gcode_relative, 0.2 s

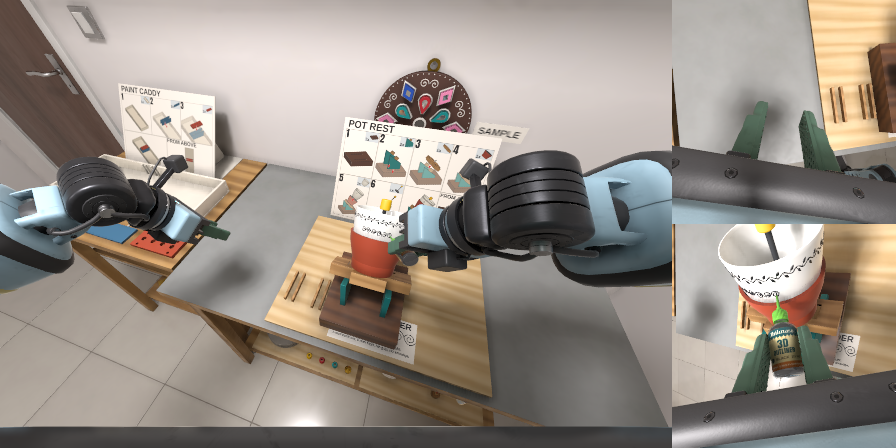R 430 -113 1014, 41 31 -86, 5 -95 -31, 29. L 526 249 955, 43 -32 -85, -59 -81 1, 34. Base. Head 0 47. Camera 179 0 1344, 68 0 -73, 0 -100 0

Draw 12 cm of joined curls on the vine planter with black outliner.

T1 G91 G1 X-2.0 Y-0.1 Z0.9 A0.0 B-0.5 C0.5 S27.9
